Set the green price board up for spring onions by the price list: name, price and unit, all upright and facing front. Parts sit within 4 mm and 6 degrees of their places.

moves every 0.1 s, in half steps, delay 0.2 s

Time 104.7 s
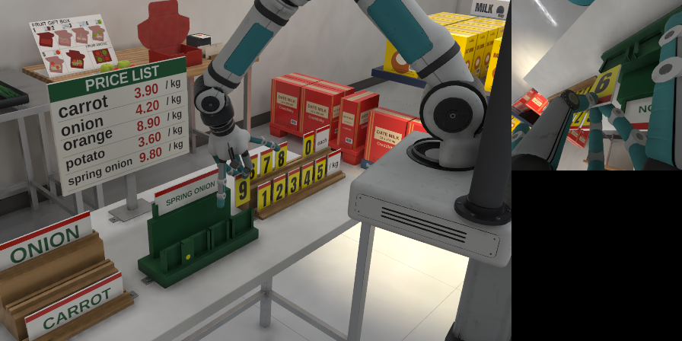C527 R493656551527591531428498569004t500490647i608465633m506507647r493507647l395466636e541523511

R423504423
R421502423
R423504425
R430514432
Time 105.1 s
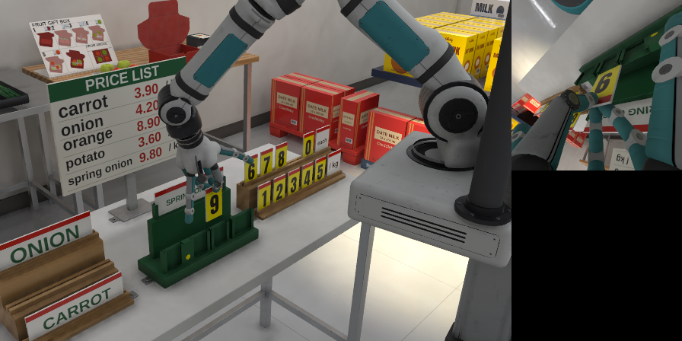C527 R476657534527591531428498569004t500490647i608465633m506507647r493507647l395466636e532530503

R439524441
R452530456
R465530471
R485518487
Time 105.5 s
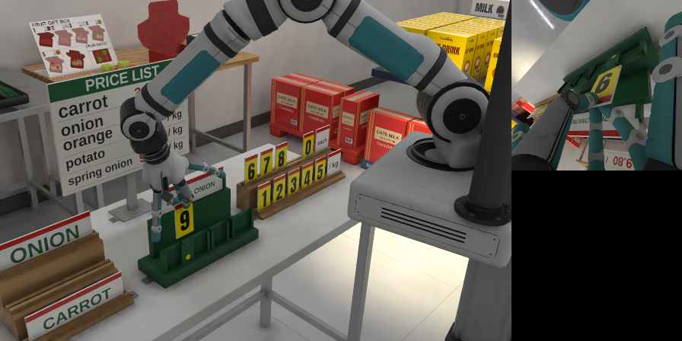C527 R460660519528591531428498569004t500490647i608465633m506507647r493507647l395466636e524540496

hold
hold
hold
R502498500
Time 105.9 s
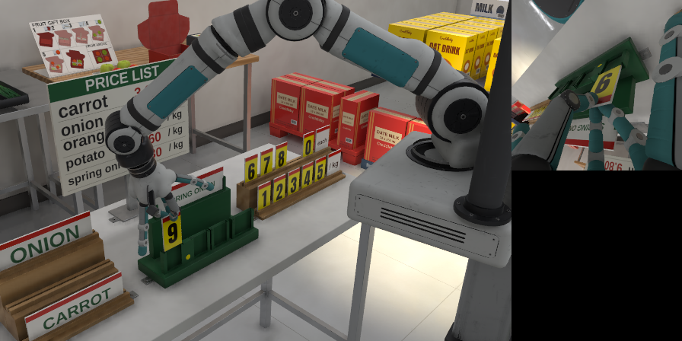C527 R455665515527591531428498569004t500490647i608465633m506507647r493507647l395466636e520546494

hold
R500494502
R500484504498500502500
R500484504496500502500
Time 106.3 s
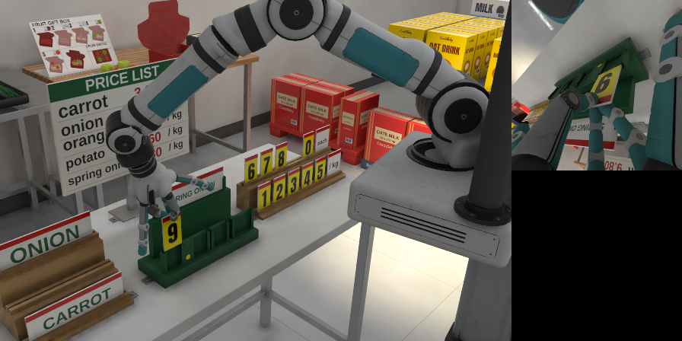C527 R455664515527591531428498569004t500490647i608465633m506507647r493507647l395466636e520545494

R502494502
R502504500
R502510500
R502512502
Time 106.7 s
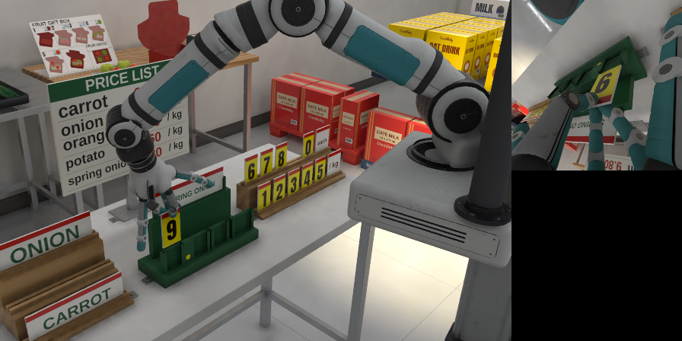C527 R455663515526592529428498569004t500490647i608465633m506507647r493507647l395466636e521544495

R504514502
R504518502
R504524500
R502530500
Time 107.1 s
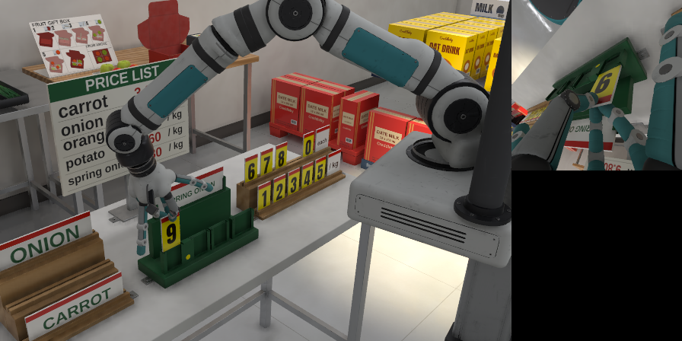C527 R455666515526592530428499569004t500490647i608465633m506507647r493507647l395466636e520546495

R502534500
R502538500
R502536500
R504530500
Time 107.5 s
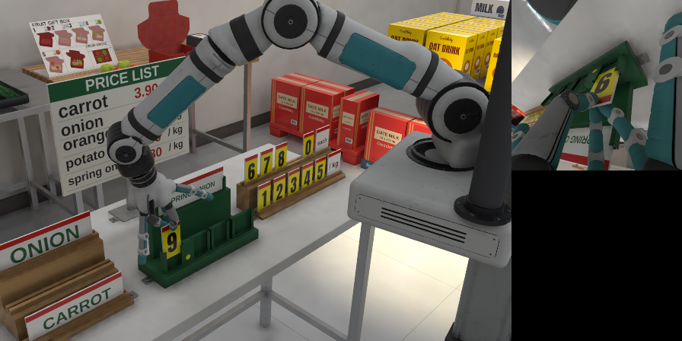C527 R455673515527592530428499569004t500490647i608465633m506507647r493507647l395466636e517552495

R504520502
R504510502
hold
hold
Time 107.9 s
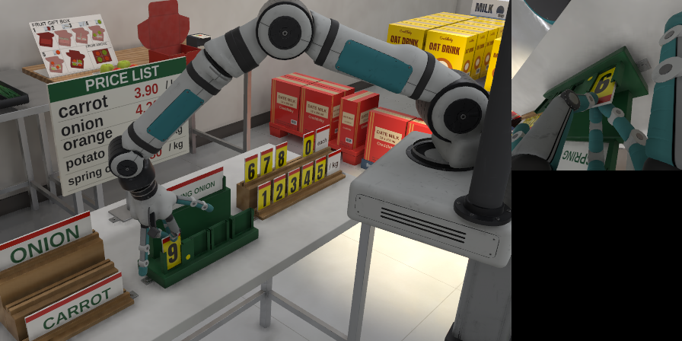C527 R455679515526592530428499569004t500490647i608465633m506507647r493507647l395466636e516555495

hold
hold
hold
R504496502
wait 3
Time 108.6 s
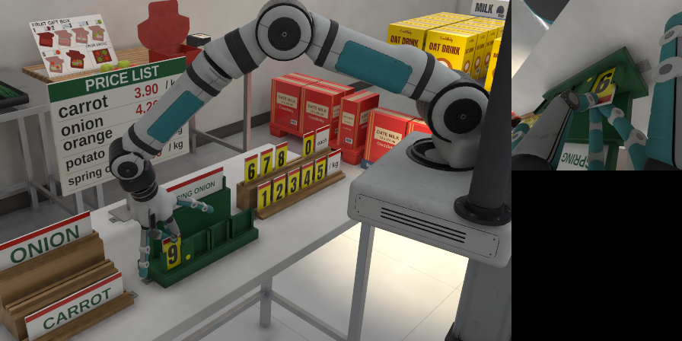C527 R455679515526592530428498569004t500490647i608465633m506507647r493507647l395466636e516554495

Rt500501499m499499499r502499499
R502500502t500501500m500499500r500499500
R502498502t500499500m500501500r500501500
R504492500t500499500m500501500r499501500
R504472498t500499500m501501500
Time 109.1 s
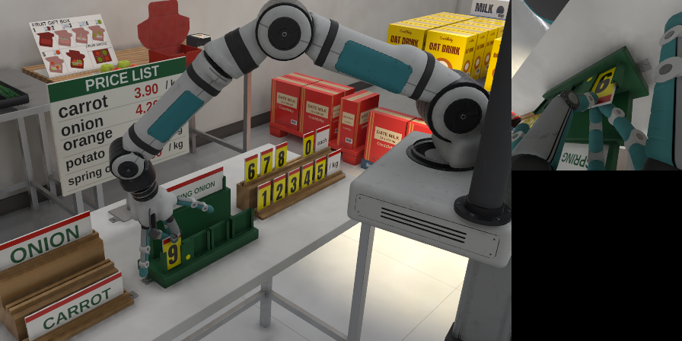C527 R455680516526592530428499569005t500489647i608465633m507507647r493507648l395466636e516555495

R506452499502500500500t500498500m501501500r499501500
R517436509t500495500i501500499m503505500r497505500l498499498
R530432521502500498500i503499498m503506499r497506499l495498496
R554450545i503499497r498505499l494498496
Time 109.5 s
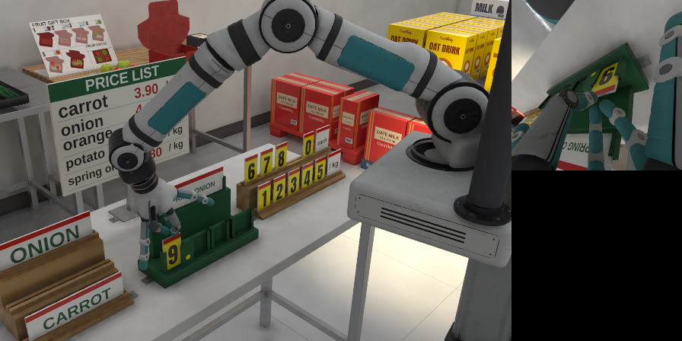C527 R455673515526592530428498569008t500487647i609465633m508508647r492508648l395466636e517551495

R574474568i504499496m501503500l494498496
R585488579i503499497
R585488579l499500499
R585488577l499500499
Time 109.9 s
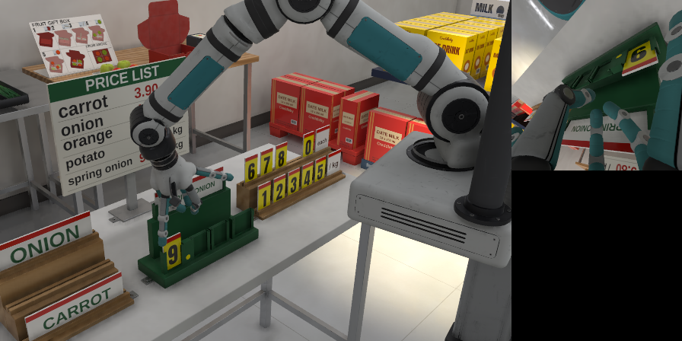C527 R469664529527591531428498569018t500483647i612464630m510514647r490514646l388463630e526536501

R585488577l498500498
R585490579l497499497
R585490579500500500500
R585490579
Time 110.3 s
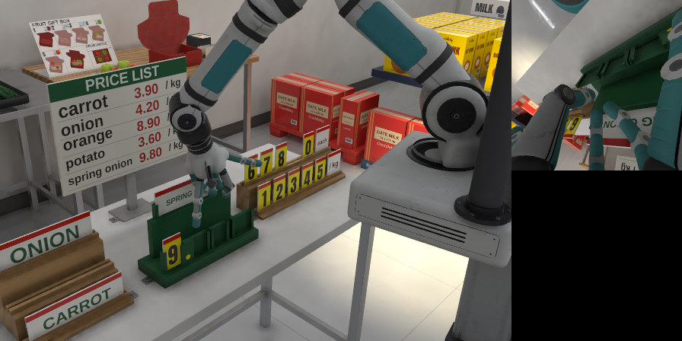C527 R485662543527591530428498569019t500483647i612464629m510514647r490514647l389464631e533530507

R585488579
R583488579
R581490581
R574490588
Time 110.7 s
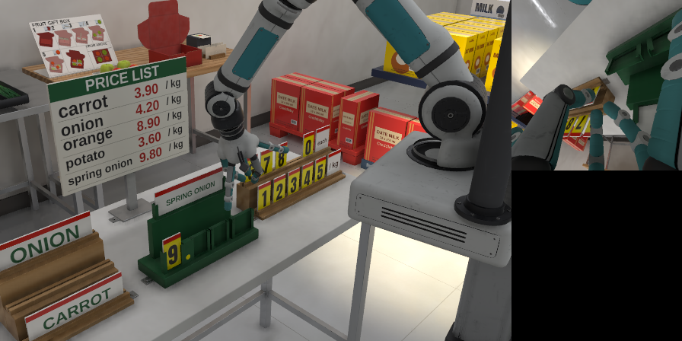C527 R502661560527592530428498569019t500483647i612464629m510514647r490514647l388464630e542523516

R563488595
R545488602
R534488607
R526488610500500500500
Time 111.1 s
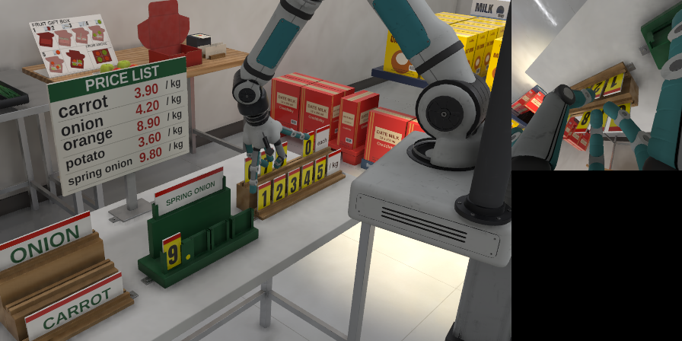C527 R517658583527592530428498569019t500483647i612464629m510514647r490514647l388464630e552521527

R520488613
R518492609
R517498603
R518506593
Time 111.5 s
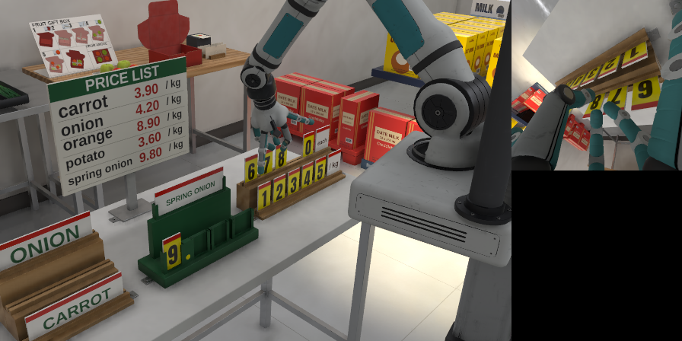C527 R521657604527592529428499569019t500483647i612464629m510514647r490514647l388464630e554524535

R519512581
R518516567502500502500
R515514551
R508508527
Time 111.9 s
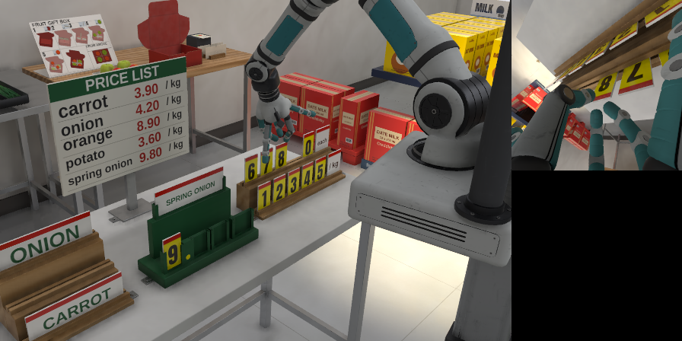C527 R524659623527592529428499569019t500483647i612464629m510514647r490514647l388464630e555531545

hold
R502498498
R502498498
hold
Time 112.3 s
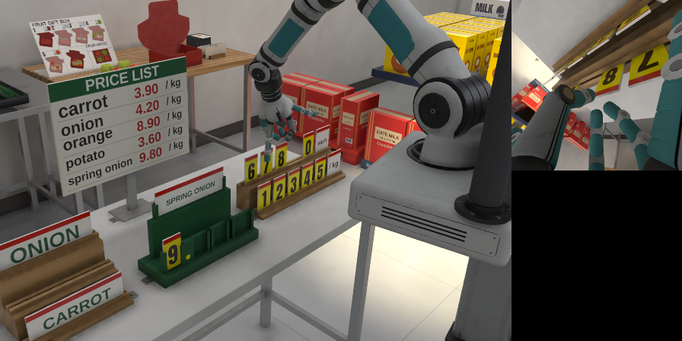C527 R525660628526592530428498569019t500483647i612464629m510514647r490514647l388464630e555535549

hold
hold
R500500498
hold
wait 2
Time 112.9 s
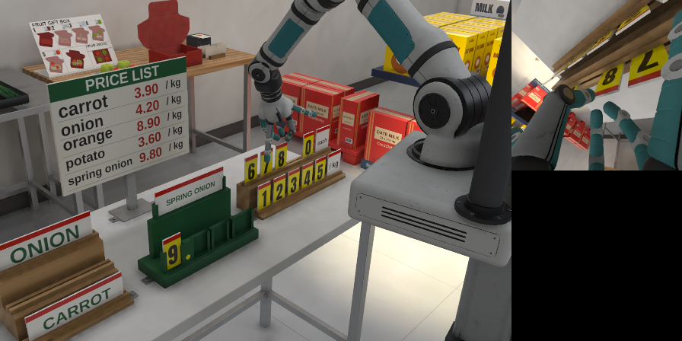C527 R525661628526592530428498569019t500483647i612464629m510514647r490514647l388464630e555535549

R498508502
R494518505t500502500m499498500r501499500l499500499
R494530503t500503498i499500501m498498499r501499499
R498534500t500503498i497501503r502498499l501500501
R502528498t500503500i501500500m498498500r502498500l498499498
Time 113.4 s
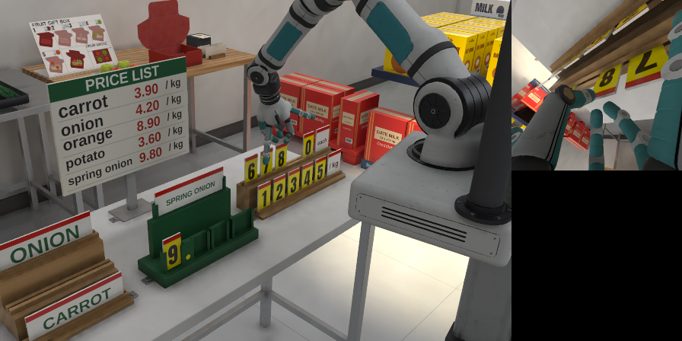C527 R524663629526592530428498569017t500484647i612464629m510513647r490513647l389464631e554537550

R502518498t500503501m498497500r502497500
Rt500503501m498497501r502497501
R502500500t500505500m497496500r503497500l499500499
Rt500505500m497496500r503496500
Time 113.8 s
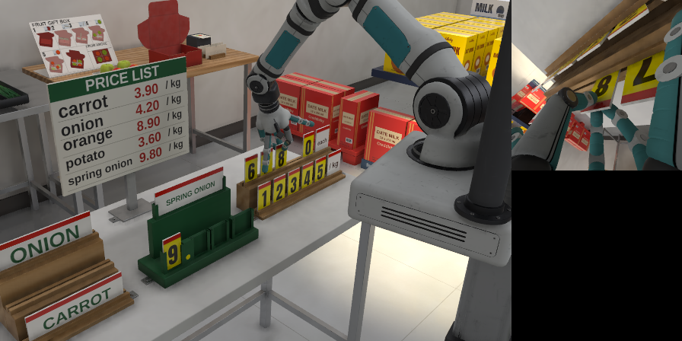C527 R524669629526592530428498569009t500489647i612464630m508510647r492511646l388463630e552541552

Rt500505500m496495500r504496500
Rt500501499m498498499r502498499
Rt500503498i500499500m497497497r502498498l500500499
R502498498i499500501l501500501
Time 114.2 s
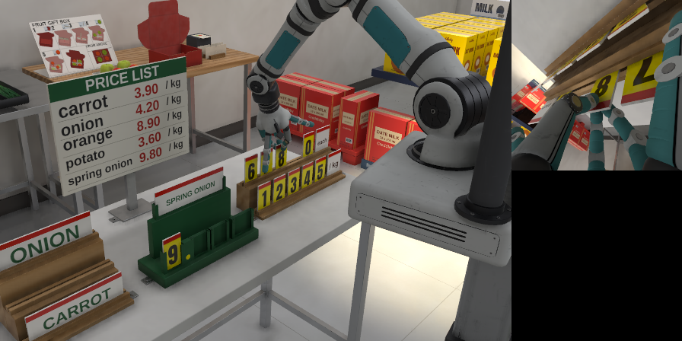C527 R524669629526592530428498569004t500492648i612464630m507509649r493509648l389464631e552540552

R502482498i498500502
R502462498i498501502l501500500
R504440498i498501502
R507430489m498497498
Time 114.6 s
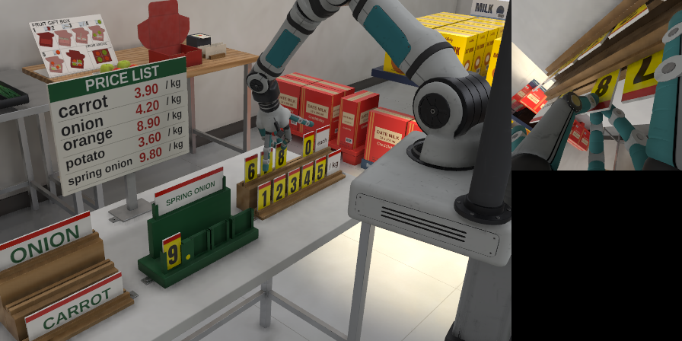C527 R524666629526592530428498569004t500492647i610464632m506508647r493509647l391464633e553538551

R523438460l503501502
R532458427
R516478404
R489492395
